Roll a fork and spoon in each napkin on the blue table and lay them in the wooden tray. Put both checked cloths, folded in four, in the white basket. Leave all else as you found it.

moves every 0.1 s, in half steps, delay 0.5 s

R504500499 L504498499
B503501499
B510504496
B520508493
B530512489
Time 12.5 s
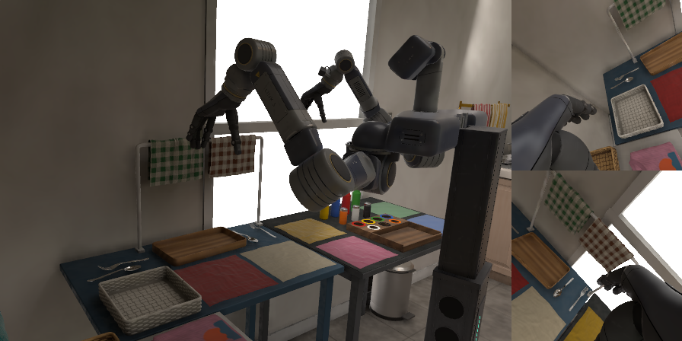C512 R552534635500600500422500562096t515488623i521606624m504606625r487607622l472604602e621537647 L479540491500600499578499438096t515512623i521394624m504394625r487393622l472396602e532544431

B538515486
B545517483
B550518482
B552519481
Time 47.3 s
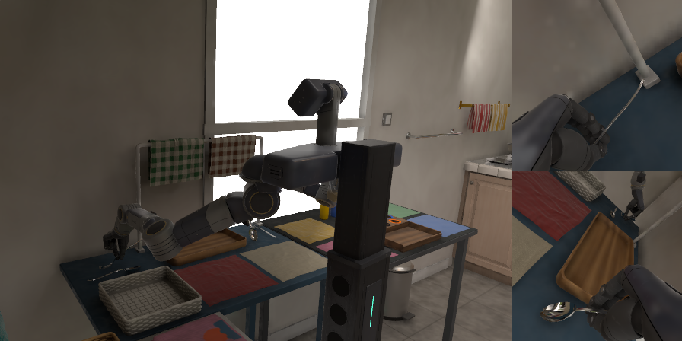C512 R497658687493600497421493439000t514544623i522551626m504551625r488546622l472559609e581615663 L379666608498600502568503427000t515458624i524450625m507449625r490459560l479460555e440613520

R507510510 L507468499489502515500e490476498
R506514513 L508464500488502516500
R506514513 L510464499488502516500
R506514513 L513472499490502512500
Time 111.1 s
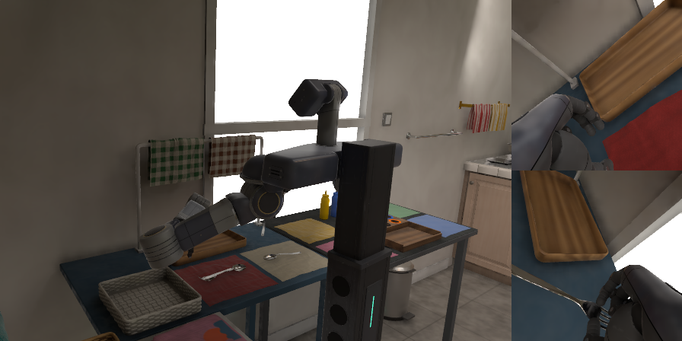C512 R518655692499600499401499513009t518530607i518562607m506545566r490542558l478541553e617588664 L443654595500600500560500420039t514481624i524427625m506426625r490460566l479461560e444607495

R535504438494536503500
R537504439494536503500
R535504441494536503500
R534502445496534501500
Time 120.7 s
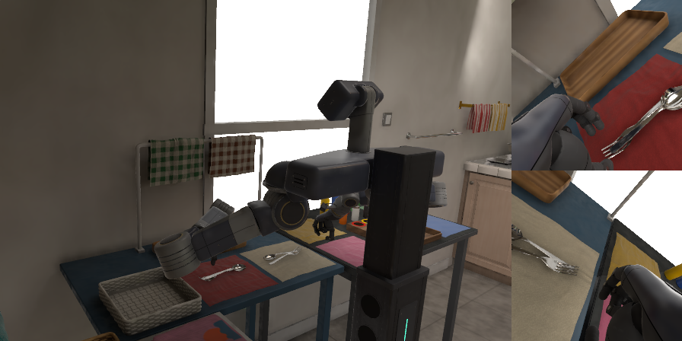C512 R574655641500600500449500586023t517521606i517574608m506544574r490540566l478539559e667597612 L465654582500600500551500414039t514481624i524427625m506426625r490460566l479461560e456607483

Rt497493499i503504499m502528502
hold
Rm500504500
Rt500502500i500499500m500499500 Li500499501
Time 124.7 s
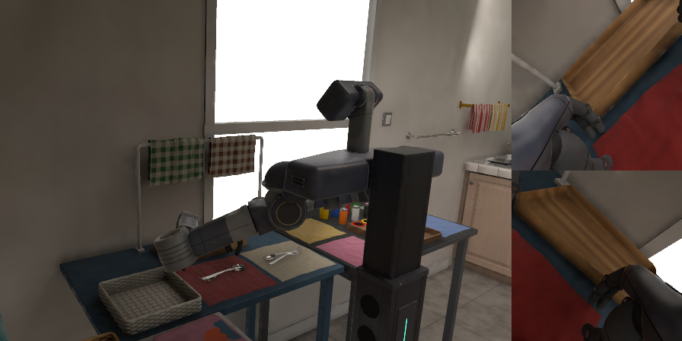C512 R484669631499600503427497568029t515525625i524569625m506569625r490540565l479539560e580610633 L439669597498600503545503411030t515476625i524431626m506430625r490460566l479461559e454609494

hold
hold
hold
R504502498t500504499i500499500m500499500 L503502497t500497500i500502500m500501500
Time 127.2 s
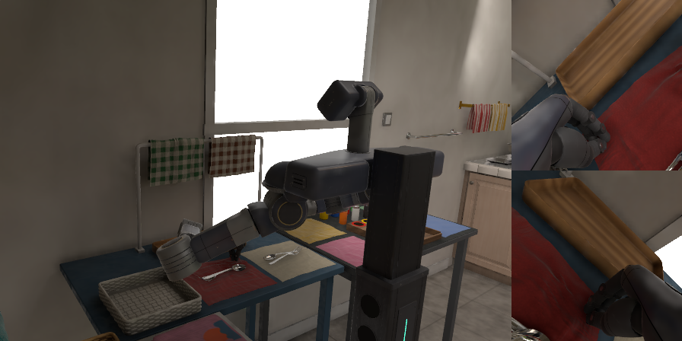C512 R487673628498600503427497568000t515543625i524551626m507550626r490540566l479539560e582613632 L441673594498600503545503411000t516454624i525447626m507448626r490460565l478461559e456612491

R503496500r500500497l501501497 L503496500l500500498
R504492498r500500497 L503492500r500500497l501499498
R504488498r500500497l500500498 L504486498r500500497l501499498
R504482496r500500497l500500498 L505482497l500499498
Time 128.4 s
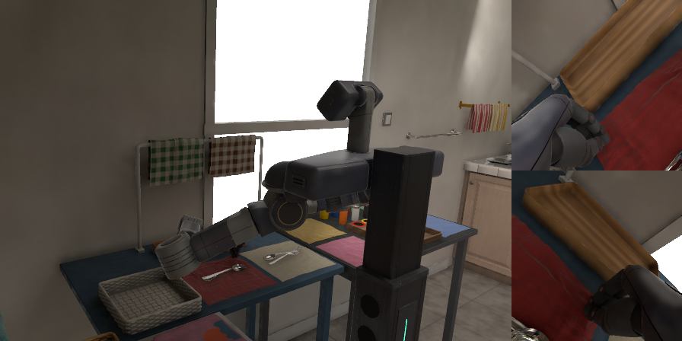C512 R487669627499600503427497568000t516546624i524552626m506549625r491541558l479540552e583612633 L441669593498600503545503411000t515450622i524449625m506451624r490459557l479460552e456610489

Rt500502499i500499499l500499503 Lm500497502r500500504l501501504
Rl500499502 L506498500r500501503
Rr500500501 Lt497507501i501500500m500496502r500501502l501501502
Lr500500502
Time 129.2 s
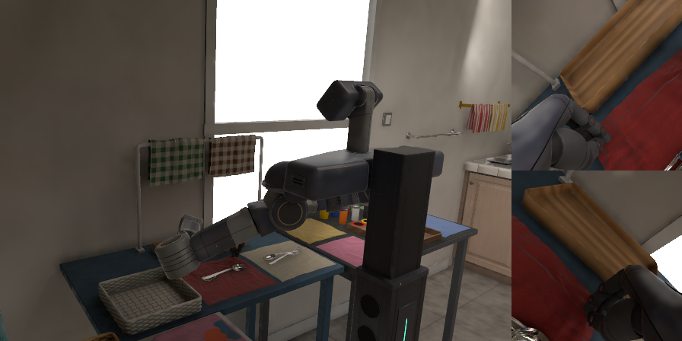C512 R487669627499600503427497568000t515544623i525551625m505550625r490542560l478540554e583612633 L441669593498600503545503411000t516449620i526448626m505453623r490458559l479459553e456610489

R501490499t500496500i500502500m500504501r500498503l500500502 L504488501t496512502i502493501m499491503r500502503l501501502
R503484497t499490501i500509501m500510501r500498504 L506482500t496518503i502490502m499486504r500501505l500501504
R501480496t499493501i500505500m500507500l500500502 L507478498t496514502i499493501m499491502r500501505l500501504
R503480497t500490501i500509500m500509500r500500502l500500502 L507480498499500499500t499511502i499491501m500491501r500500502l500501502
R503484497r500500502 L506484500t501505501r500500501l500500502
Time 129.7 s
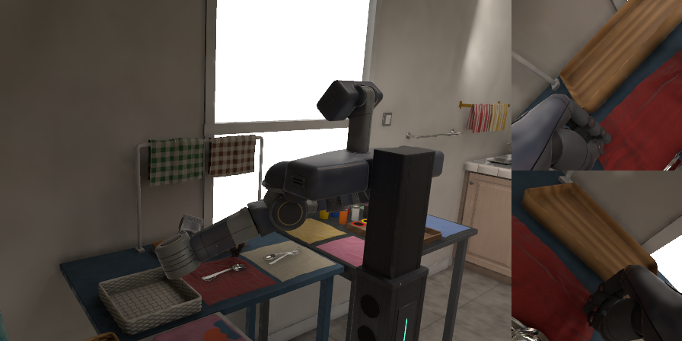C512 R487669627499600503427497568000t515544623i525551625m505550625r490542560l478540554e583612633 L441669593498600503545503411000t516450619i526449626m504454623r490458560l479459554e456610489

Rm501504500l500500502 Li498497499m501496499l500500501
R503496500r500501501 L503496500t502500501i498501498m502499499
Rt500500501i499500500m501500500r500501501
R503498500499500501500l501499501 Li499501499
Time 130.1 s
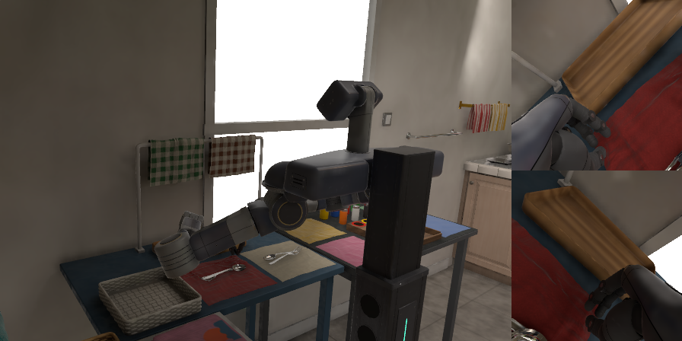C512 R487666627498600503427497568006t515537624i525557626m505558626r490539564l478540556e582611633 L442666593498600503545503411010t512466621i528440628m503442627r490460565l479461558e455609489

Rt500501500 Lt501499501m501501500
hold
Lt501502501i500496501m501499500
Lt501513503i499484503m500490502r500503508l501501503
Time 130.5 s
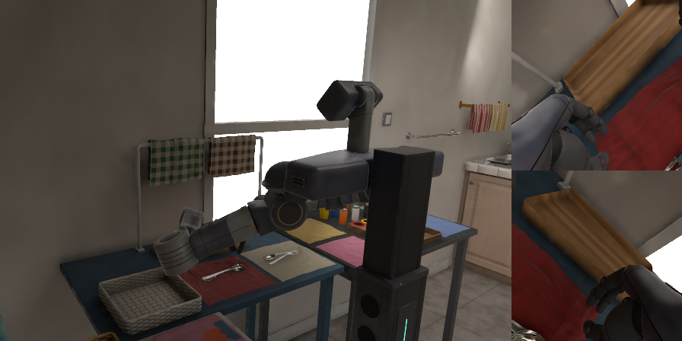C512 R487664626499600503427497568017t515531624i525563626m506563626r490540566l478540559e582610634 L442664593499600502545502411019t513470623i525436626m505437626r491460566l479461560e455608489

Lt501529502i499470501m500476502r498495533l501503519
Lt501535499i498468498m498463500r495463554l498483543
Lt501531497i497473496m498471499r493439547l493447543
Lm498479497r496445524l490437524
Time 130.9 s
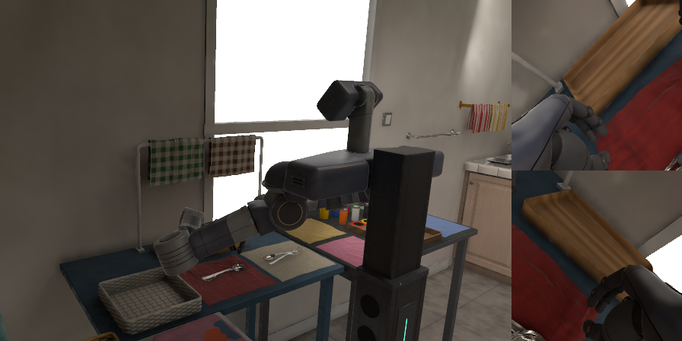C512 R487664626498600502427497568016t515532624i524562626m506563626r490540566l479539560e583610634 L442664593499600502545502411018t514470624i525436626m506437626r491460566l479461560e455608489

Lr502467504l495454502
Lr503484497l499478493
Li500499500
Ri500501500 Lm500499500l500495497
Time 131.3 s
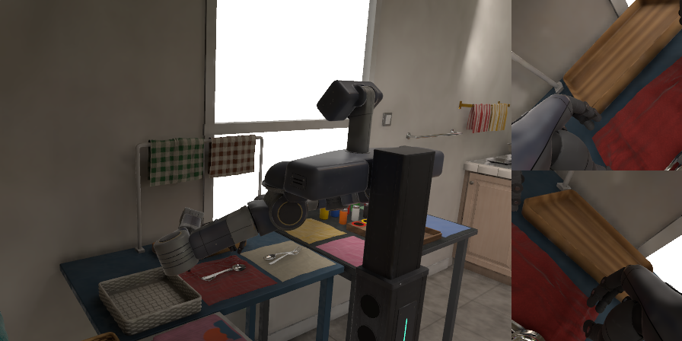C512 R487664626498600502427497568016t515532624i524562626m506563626r490540566l479539560e583610634 L442664593499600502545502411086t515504625i523401626m505403627r484431620l477446603e455608489

Rt500493502i500509502m500504501r500499502 Ll500498499
Rt499479503i500523503m500516503r500497515l501497507
Rt500465501i498536500m499528502r498515543l500503530
Rt500464497i497533496m498532500r496550553l496530547
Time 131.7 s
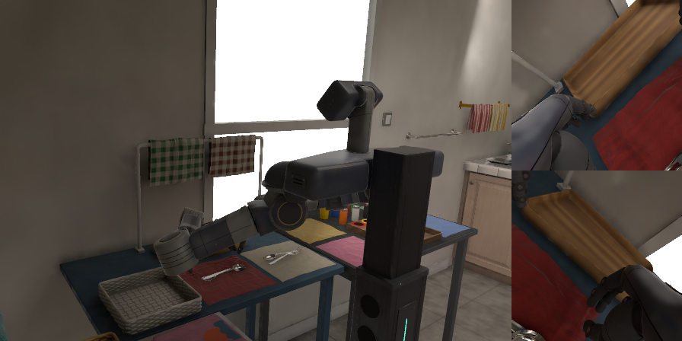C512 R487664626498600502427497568016t515532624i524562626m506563626r490540566l479539560e583610634 L442664593499600502545502411096t516512623i521395624m504394625r486396623l472399604e455608489

Rt501475496i497521496m498528497r497566538l492559538
Ri499509497m498518497r500547514l492561514
Rm499509498r501522500l497535497
Ri500501500r500510498l500512495
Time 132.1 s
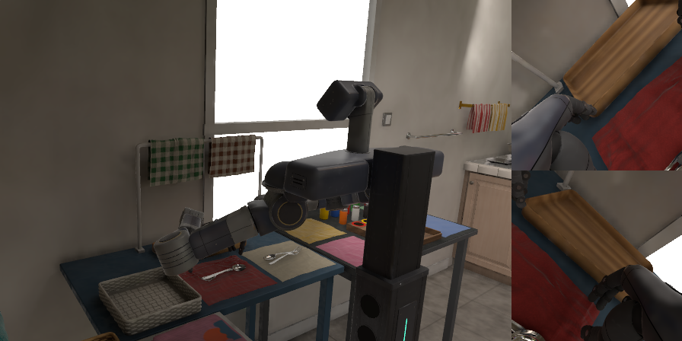C512 R487664626498600502427497568041t515519627i524578628m506572628r490537575l480537564e583610634 L442664593499600502545502411096t516512623i521395625m504394625r487393621l472395602e455608489

Ri500498501m500499500r500505499l500505498 Lt499497501i500502501m500503500r500502500l500502501
Rt500502501i500496502m500499500r500502499 Lr500503500
Rt500508502i500493502m500498500r500499500l500502499
Rt500503501i500497501m500499500 Ll500501501
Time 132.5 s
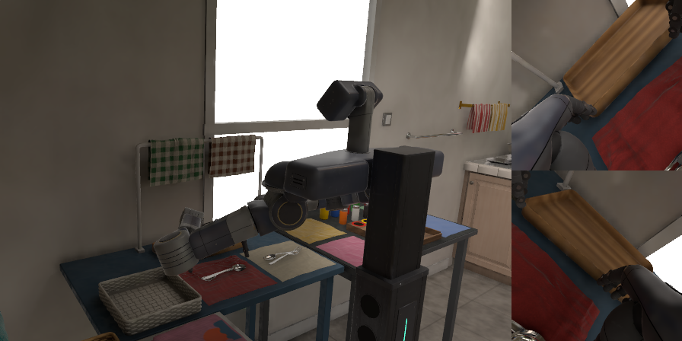C512 R487664626498600502427497568096t515489623i521605624m504604626r488599623l472595607e583610634 L442664593499600502545502411096t516512623i521395625m504394625r487393621l472396602e455608489

Rt500509502i500496501m500496500r500497500l500499500 Lt500499501i500501500r500502500l500498499
R500498500t499500500i500505499m500499500 L501498501t500495501r500503500l500502501
R500500500t500505501i500501499m500498500r500495500l500497501 L503500503t500489502i500504501m500502500r500505500l501505503
R500500500t500500499i500500499m500496500l500502499 L503500503t500495500i500505500m500505500r500505500l500504502
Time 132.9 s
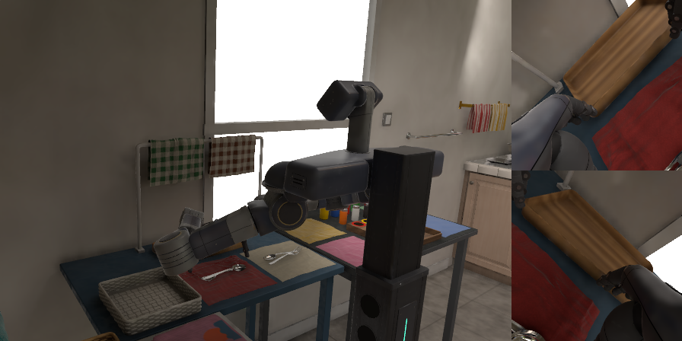C512 R487664626498600502427497568096t515489623i521603625m504605625r488604622l472601604e583610634 L442664593499600502545502411096t515510623i521397625m504396625r487396621l472397603e455608489

R500500500t500502499i500499499m500495500r500496500l500498502 L503500503i500505500r500504500l500502501
R500500500i500497499m500495500r500495500l500496502 L502500504m500505500r500504500l500503501
R499500501t500503499i500498498m500495500r500495500 L502500504t500500499i500503500m500505500r500504500l500502501
R499500501t500505500i500497498m500495500r500495500l500495503e493490502 L502500504t500497499i500504500m500505500r500505500l500502501
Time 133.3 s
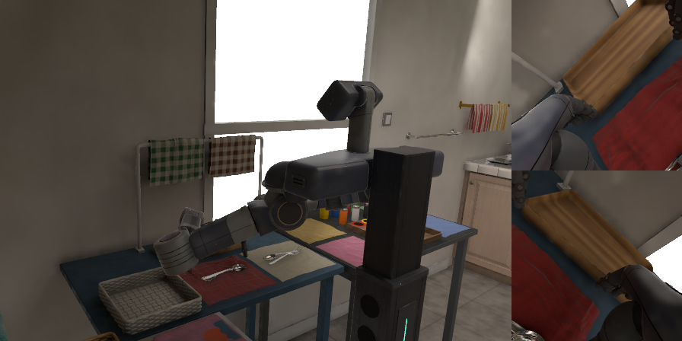C512 R487664626498600502427497568091t515496625i521600626m504602625r488601622l472599604e583610634 L442664593499600502545502411093t515506625i521399625m504397625r487399621l472401605e455608490

R499502501t500505500i500500499m500495500r500495500l500496502e496492502 L502500504t500496500i500504500m500505500r500505500l500504502
Rt500506500i500496500m500495500r500495500l501494502e496500499 L502500504t500495500i500504500m500505500r500506500l500503501
R501502501t500505500i500495500m500495500r500495500 L500500506t500496500i500504500m500505500l500504502
R500502503t500505500i500496500m500495500r500495500l500495501 L500502506t500496500i500504500m500505500r500505500l500505501
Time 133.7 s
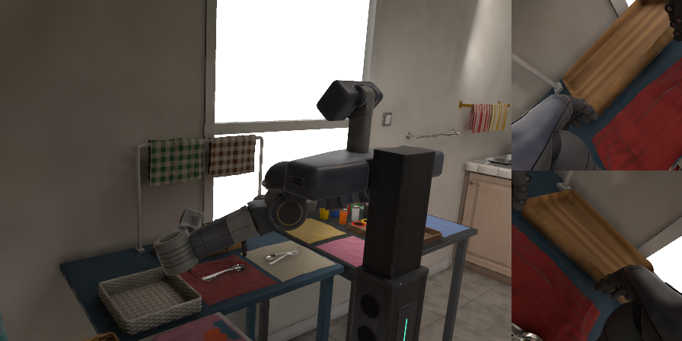C512 R486664627498600502427497568082t515498624i521593627m504596625r488595622l472596606e582610633 L442664594499600502545502411084t515503625i521404626m504403625r487405621l472404607e455608491

R499502501t500505500i500496500m500495500r500495500l499498500 L502502504t500495500i500504500m500505500r500504500l500505501
R499502501t500505500i500496500m500495500r500495500l499500499 L503502503i500504500m500505500r500506500l500505500
R499502501t500505500i500495500m500495500r500495500l499501499 L502502504t500495500i500505500m500505500r500505500l500504500e496494510
R499502501t500505500i500496500m500495500r500495500l499498498 L502502504t500496500i500504500m500505500r500505500l500504500
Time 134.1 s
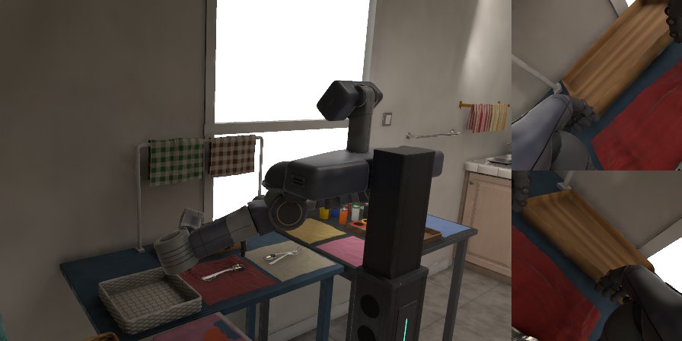C512 R486665627498600502427497568070t515505624i521589626m504590625r488589622l473588609e581610634 L442665595499600502545502411073t515498624i521410626m504409625r487411621l473409609e454609492

R500504500t500504500i500495500m500495500r500495500l499498498 L500502503t500495500i500505500m500505500r500505500l500504500
R501504501t500504500i500495500m500495500r500495500l500503499 L501504501t500490500i500505500m500505500r500505500l500505500
R501504501t500504500i500495500m500495500r500496500l500510499 Lt500496500i500505500m500505500r500504500l500504500
R501506501t500504500i500495500m500496500l500509499 L503504500t500496500i500505500m500505500l500503500
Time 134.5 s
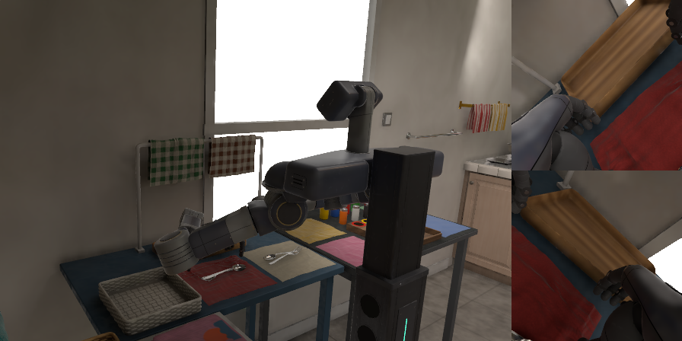C512 R485666628498600502427497568059t515511624i521585626m504584625r488583622l473582611e581610633 L442666596499600502545502411063t515493624i521415626m504415625r487417621l473416609e454608493

R503508500t500503500i500498500m500499500l500502499 L503508500t500500499i500501500m500501500
R503512500t500509499i500495499m500498499l500501500 L501514501t500494499i500503499m500501499
R503516500t500502500i500498500m500499500l500495500 L501516501t500497500i500502500m500501500
R501518499t500507499i500494499m500497500l499491499 L503518500t500496500i500504500m500502500
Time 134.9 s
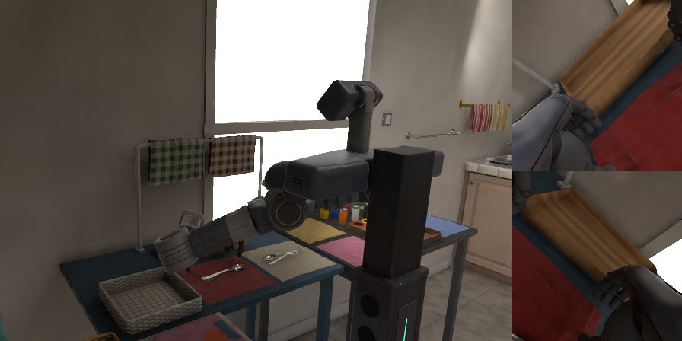C512 R484667628498600502427497568048t515515624i521579626m504578625r488577622l472586610e581610633 L442667597499600502545502411048t515485625i521421626m504421625r487423621l472421609e454609493

R501518499t500496500i500501500m500500501l500488500 L503518500t501490499i500506500m500504500
R503514500l500495498 L503514500t500501500i500499500m500501500
R503510500m500501500l500501499 L503510500i500498500
R503506500t500498501 Lm500498500
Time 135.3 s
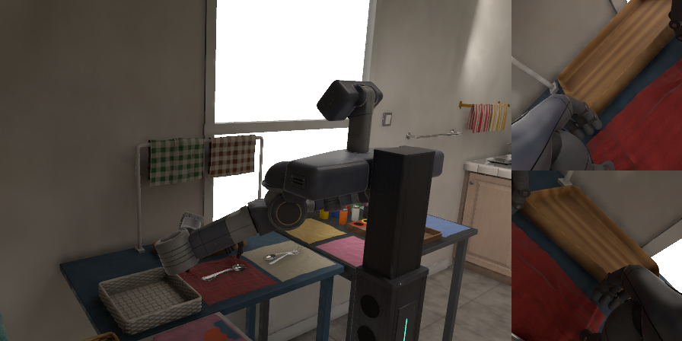C512 R484669628498600502427497568039t515521624i521575625m504576625r488576622l473587610e581611632 L441669597499600502545502411043t515482624i521424625m504424625r487424621l472422609e454610494

L503500500m500499500
hold
hold
Rt500501500m500499500r500499500 Lt500500501i500501500
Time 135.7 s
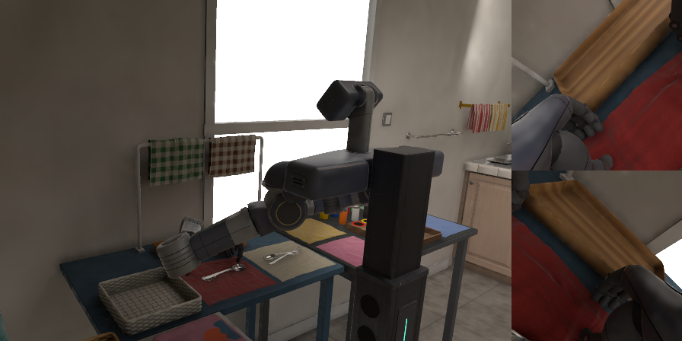C512 R484673628498600502427497568040t515520624i521574625m504575626r488576622l473576610e581613631 L441673597499600502545502411036t515477624i521427625m504426625r487424621l472422609e455612494

Rt500503500r500494500l500494500 L503500497t500498500r500506500l500506500
R505502497t500508499i500497500m500498500 L504500496t501492499i500504499m500502499
R507502495t500501500i500501500m500499500 L504500496t501487498i500507499m500504500r500506500l500506500
R505502497t500506499i500497500m500498500r500497500l500498500 L504500496m500504500
R505500497t500501500m500497500r500499500 L504498496t501489497i500507499m500504499r500503500l500502500
R507500495t500503500i500496500m500495500r500497500l500498500 L504498496t501490497i500507499m500505499r500504500l500503500
R505500497i500496500m500495500 L504498496t500491498i500506499m500505499r500504500l500504500
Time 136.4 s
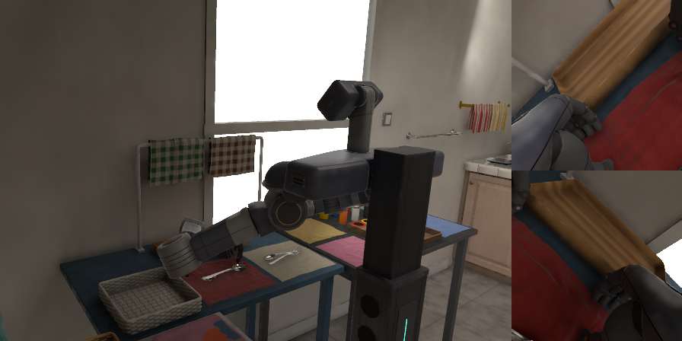C512 R484673628498600502427497568040t515520624i521575625m504575625r488575622l473577610e581613631 L442673597499600502545502411040t515480624i521426625m504425625r487425621l472424609e456612494

R505500497t500502500i500496500m500495500r500496500l500496500 L505498494t500498500i500502500m500503500r500503500
R507500495t500502500i500496500m500496500 L505498494t498509504i500498502m500502501r500501500l500501500
R507500495i500496500 L504498496t499510503i500496501m500498501
Ri500499500m500499500r500497500l500496500 Lt500501501i500501500m500500501
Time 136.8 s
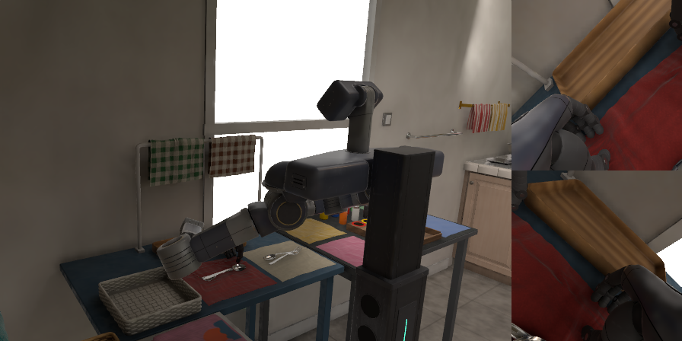C512 R485673627498600502427497568032t515525624i521572625m504572625r488569622l472571610e581614631 L442673596499600502545502411019t516466622i521434624m504430624r487432621l472430609e456613493

Rt501506499i500497499m500498499r500496500 Lt500502500i500499500m500499500r500502500l500502500
Rt500499500i501500500m500499500r500497500 Lt500495499i500503500m500502500r500504500l500504500
Rt501505499i500497500m500498500r500497500l500497500 Lt499504501i500499501m500502500r500499500l501500500
Rt500498501i500502501m500501501r499500500l500499500 Lt500498500i500501500m500501500r500502500l501502500
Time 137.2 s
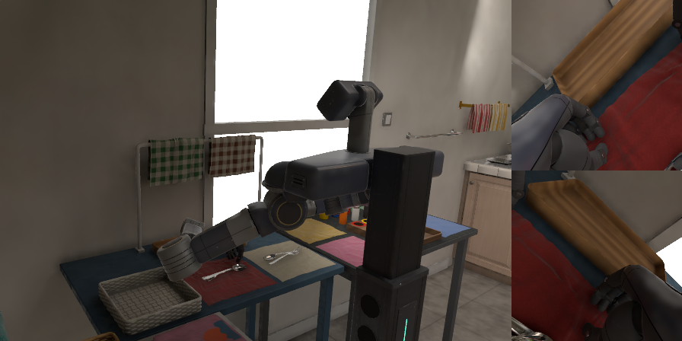C512 R486673626498600502427497568024t515528624i521568625m504566625r488566622l472568610e582614631 L443673595499600502545503411012t516463621i521437624m504434624r487435621l472433609e456613492

R503500500t500506499i500498499m500499499r500499500 Lt500505501i500498500m500501500r500497500l500497500
R503502500t501511497i500495498m500496498r500499500l500499500 L503500500i500499500l500498500
R503504500t501509498i500495499m500497499 L503502500
R503504500t499493502i500502501m500502501r500505500l500504500 L503504500
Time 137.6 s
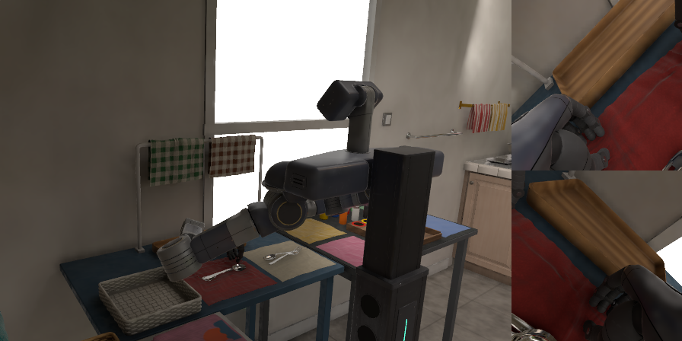C512 R486673626498600502427497568018t515531623i521565625m504564625r488562622l472564610e582614631 L443673595499600502545502411018t515467623i521436625m504433625r487437621l472434609e456613492

R503504500r500505500 L501506499t500503501
R503504500i500505502m500505502 Lm500499500r500502500l500502500
Rt499490502 Lt500497500i500502500m500501500r500505500l500505500
Rt499489502 Lt501492498i500505499m500502499
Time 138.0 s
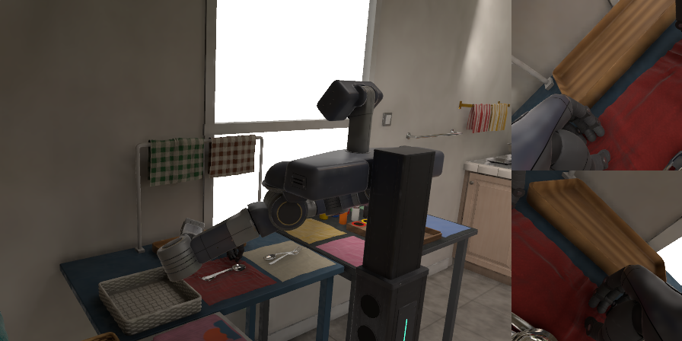C512 R486674626498600502427497568009t516538622i521562624m504562624r488560622l472563610e582614631 L443673595499600502545503411019t515469624i521436625m504435625r487435621l472433609e456613492

Rt499489502 Lt500503501i500499500m500501500r500498500l500498500
Rt500498501i500499500m499500500r500494500l500494500 L503506500t500499500i500501500r500502500l500501500
R505506497t501507498i500495498m500497499e499496501 L503504497t501490497i500506498m500502499l500502500
R507506495t502518495i500490497m500495498 L505504494t502478492i499513496m500506498
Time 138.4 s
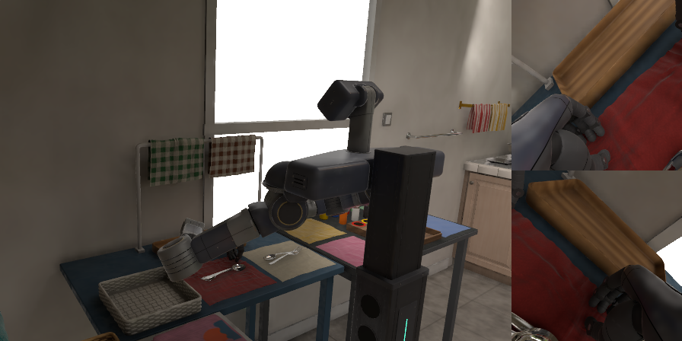C512 R486674626498600502427497568014t515535623i521564625m504564625r488565622l472567610e582615631 L443673595499600502545503411019t515469624i521436625m504435625r487436621l472435609e456613492

R507506495t503527488i499485494m501492497 L505504494t504472487i499516494m500508497r500502500
R507504495t503524488i499487495m500493497r500499500 L504502496t503479490m500507498r500502500l500502500
R507502495t503519490i499488495m500494498r500498500l501499500 L505500494i500511496m500505499r500503500l500502500
R505502497t503512494i500488496l501498500 Lt503486493i500513496l500503500
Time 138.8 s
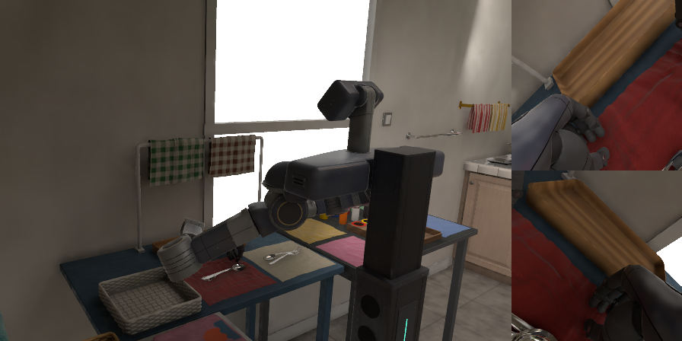C512 R486674626498600502427497568016t515533623i521563625m504564625r488563622l472564610e582615631 L443674595499600502545503411014t515466623i521437625m504436625r487438621l472436609e456613492

Rr500498500 L503502497t503486493i500514495m500503500r500503500l500503500
Rt503512494i500486495m500496499r500498500l500497500 Lt503488494i499513495r500503500l500503500
Rt503510496i499487496m500497500r500497500 Lt502492497i499511496m500502500r500503500l500503500
Rt503507497i499489496 Lt502496499i499509497m500501500
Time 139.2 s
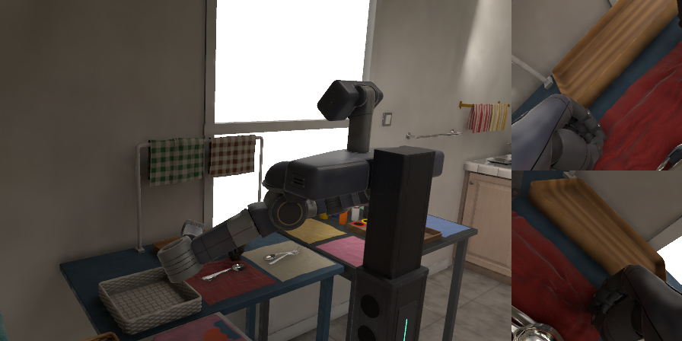C512 R487674626498600502427497568000t515552617i520556623m504557622r488559622l472561610e582614632 L443674594499600502545503411000t515450618i520444623m504444622r487441621l472439609e457614491

R503504497t502505499i499490497r500498500l500498500 Lt501500501i499506499m500499501
Rt502501501i500492498m500499501r500498500l500498500 Lt501503502i499504499r500501500l500501500
Rt501497502i500495499m500501501 Lt500504502i499503499m500498501r500501500
Rt501495503i500496499r500498500l500498500 Lt500504502i500502500m500499501r500502500l500501500
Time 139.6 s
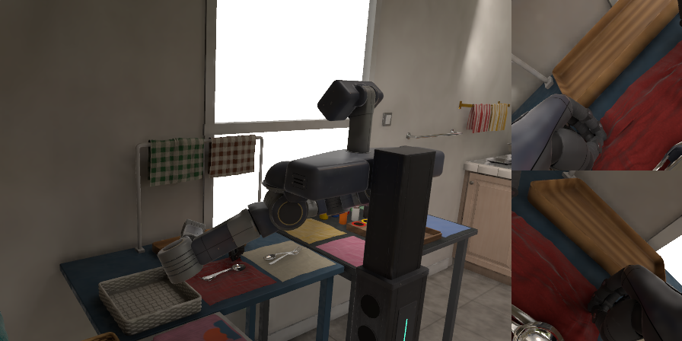C512 R487674626498600502427497568000t515552617i521556624m504555622r488557622l473558610e583614632 L443674594498600502545503411000t515449618i521444624m504445623r487445621l472443609e457614490

Rt501494503 Lt500505502i500501500m500499501r500501500
Rt501494503i500498500m500501501 Lt501505502m500499501
Rt501494502i500499500 Lr500501500l501501500
Rt501495501
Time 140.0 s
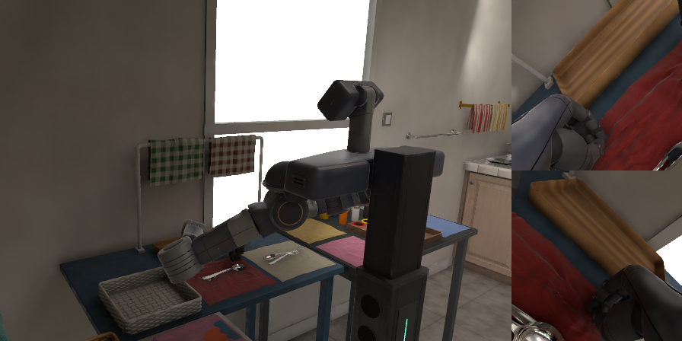C512 R487674625498600502427497568000t515550619i521556625m504555624r488554622l472556610e583614632 L443674594499600503545503411000t515454621i521444625m504445624r487447621l472445609e457614491

Rt500498501r500499500l500499500
Rt501505499i500497499m500499500 Lt501497499i500503499m500501500
Rt501512496i500493498m500497499 Lt502490496i499506498m500503499
Rt502516493i499491496m500496498 Lt502484493i499509496m500504498
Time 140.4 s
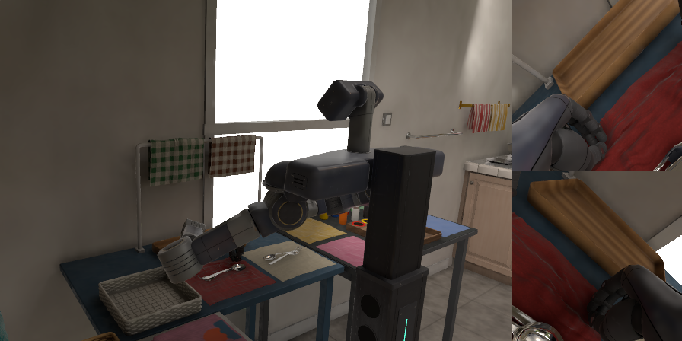C512 R487674626497600503427496568000t515544622i521555625m504556625r488552622l472554610e583614632 L443674594499600503545503411000t515458623i521445625m504443625r487448621l472445609e457614491

Rt502515493m500496498
R503500497i499491497r500499500 L503498497m500502499e496494502
R504494498t503513495l500499500 L503492497i500509497e494490500
R504486498t501493503i501501501m500501502r500498500l500497500 L503484497
